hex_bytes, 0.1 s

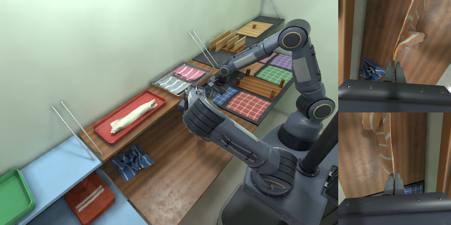R 188 734 891, -27 95 17, -67 -31 67, 2. L 16 734 711, -22 95 22, 81 30 -50, 2. Base. Camera 1013, -7 69 73, 100 10 0

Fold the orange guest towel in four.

7E18248377AC7FC809FFF8267E58378567D0766FFF800800800
